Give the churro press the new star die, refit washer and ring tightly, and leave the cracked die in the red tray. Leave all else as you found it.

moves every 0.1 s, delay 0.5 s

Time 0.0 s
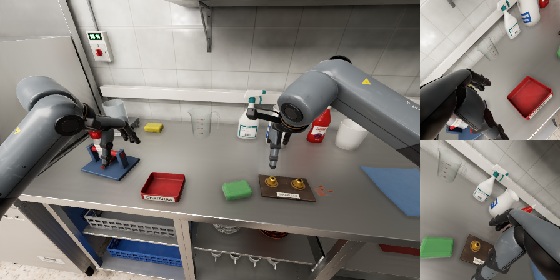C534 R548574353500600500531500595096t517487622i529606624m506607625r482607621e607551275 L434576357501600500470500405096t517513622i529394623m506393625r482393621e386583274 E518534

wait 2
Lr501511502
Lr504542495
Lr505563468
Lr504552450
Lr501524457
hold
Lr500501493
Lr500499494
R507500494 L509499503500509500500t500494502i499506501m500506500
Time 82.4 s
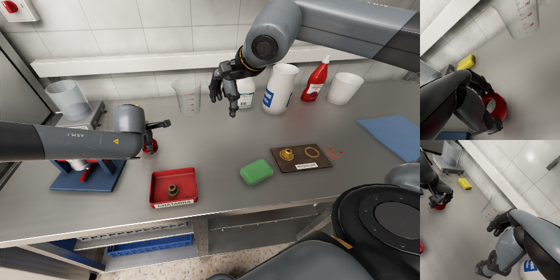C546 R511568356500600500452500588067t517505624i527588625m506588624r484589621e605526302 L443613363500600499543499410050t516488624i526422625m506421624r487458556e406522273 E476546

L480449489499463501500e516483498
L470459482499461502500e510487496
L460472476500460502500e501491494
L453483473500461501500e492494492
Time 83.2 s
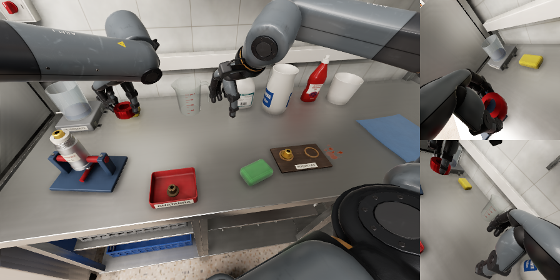C546 R511568356500600500452500588067t517505624i527588625m506588624r484589621e605526302 L433569357501600500599499489050t516488624i526422625m506421624r486458556e418505272 E476546

L467506480499478501500e497496495
L478503487499485501500e499497497
L488501493500492500500e499500499
hold
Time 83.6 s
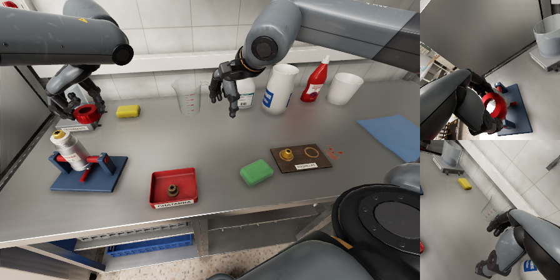C546 R511568356500600500453500588067t517505624i527588625m506588624r484589621e605526302 L409567343501600500589499545050t516488624i526422625m506421624r486458556e413503267 E476546

hold
L501499500499500501500
hold
hold
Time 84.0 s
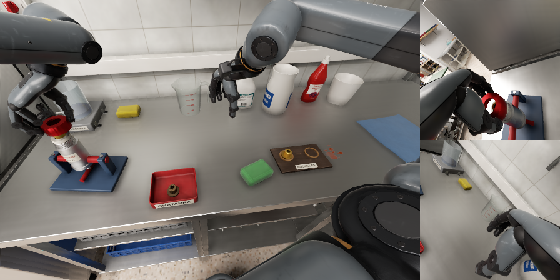C546 R511568356500600500453500588067t517505624i527588625m506588624r484589621e605526302 L399569336501600500576500565050t516488624i526422625m506421624r486458556e411502265 E476546

hold
L500501500
L500503499
L500504499
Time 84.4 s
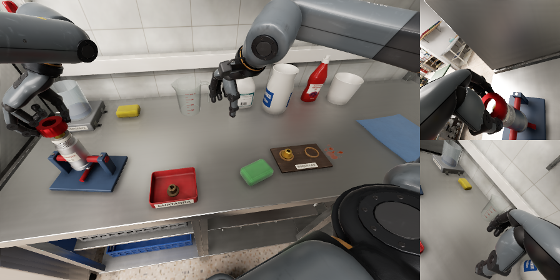C546 R511568356500600500453500588067t517505624i527588625m506588624r484589621e605526302 L399569336500600499576501565050t516488624i526422625m506421624r486458556e412502265 E476546

L500504500t504473495m500514496r500499500
L500504500
L500505500
L500505499
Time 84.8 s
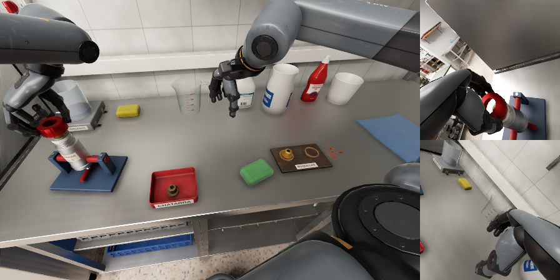C546 R511568356500600500452500588067t517505624i527588625m506588624r484589621e605526302 L399570336500600499576501565050t516488624i526422625m506421624r486458556e412502265 E476546

L500505499
L500504500
L500504500
L500505500t501473495
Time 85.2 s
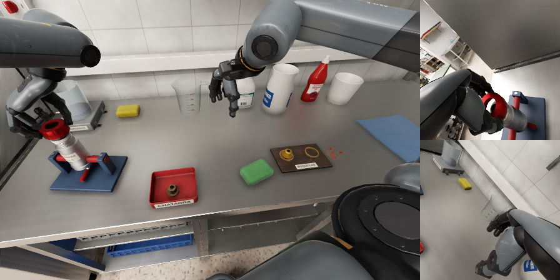C546 R511568356500600500452500588067t517505624i527588625m506588624r484589621e605526302 L399572336500600499576501565050t518488624i526422625m506421624r486457556e411503266 E476546

L500505500
L501505500
L501505499
L500505499
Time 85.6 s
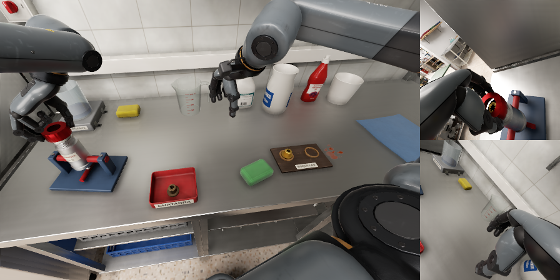C546 R511568356500600500452500588067t517505624i527588625m506588624r484589621e605526302 L399574336500600499576501565050t518488624i526422625m506421624r486457556e411504266 E476546

L500504500
L500503500500500500500
hold
hold
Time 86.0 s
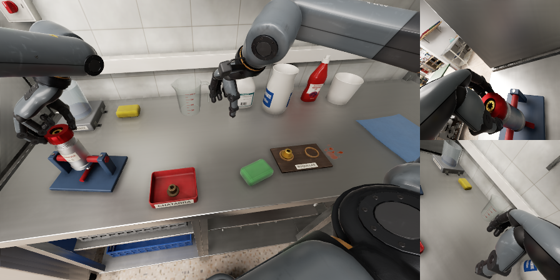C546 R511568356500600500452500588067t517505624i527588625m506588624r484589621e605526302 L399577336500600499576501565050t517488623i526422625m506421624r486457556e411505266 E476546

L500500501500500500500
hold
hold
hold
L500500500500500500500
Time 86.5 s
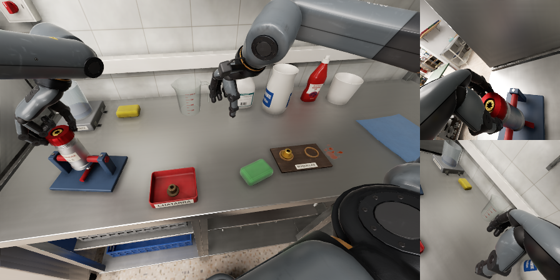C546 R511568356500600500452500588067t517505624i527588625m506588624r484589621e605526302 L399577336500600500576500565050t517488623i526422625m506421624r486457556e410505266 E476546

hold
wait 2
L500501501500508500500
L500503500500519500500
L500503500500536500500
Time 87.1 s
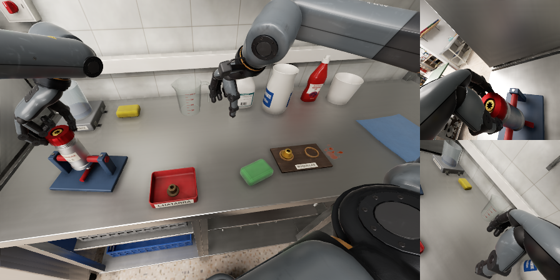C546 R511568356500600500453500588067t517505624i527588625m506588624r484589621e605526302 L399577336501600500575499566050t516488623i526422625m506421624r486457556e410505266 E476546

L500503501500551500500e479488466
L500503501500558499500
L501503500500560499500e470499453
L502503500500560499500
L502503500500560499500
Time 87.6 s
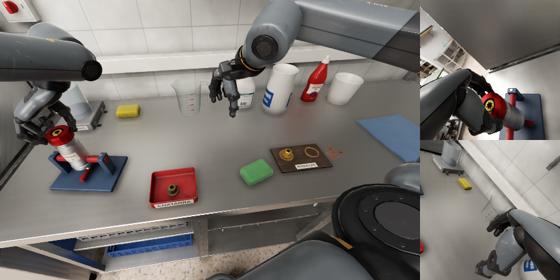C546 R511568356500600500452500588067t517505624i527588625m506588624r484589621e605526302 L398577336500600501587499549050t516488623i526422625m506421624r486457556e406502261 E476546

L503503500500559499500
L503503500500557499500
L503503500500550499500
L502503499500543499500t504473496
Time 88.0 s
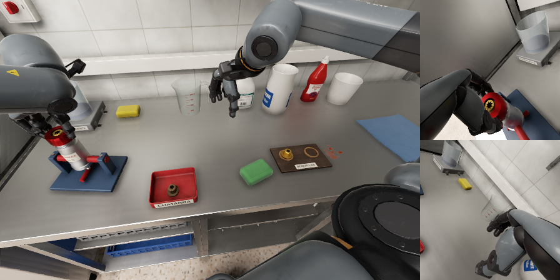C546 R511568356500600500452500588067t517505624i527588625m506588624r484589621e605526302 L399577337500600500594500466050t516488623i526422625m506421624r486457556e394502242 E476546

L502503499500540499500
L502503499500539499500e493514500
L502503499499539499500e490523507
L502502499499540499500e489528513
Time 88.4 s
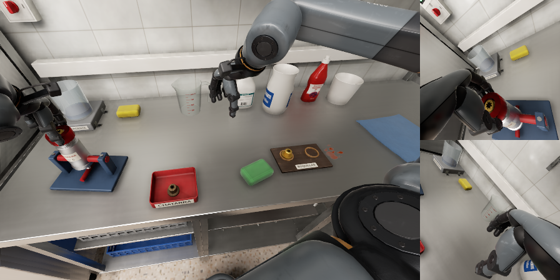C546 R511568356500600500452500588067t517505624i527588625m506588624r484589621e606526302 L399577337500600500536500407050t516488623i526422625m506421624r486457556e386509226 E476546

L502502499500545499500e490532521
L501502499500550499500
L501501499499553499500
L501501499499557499500
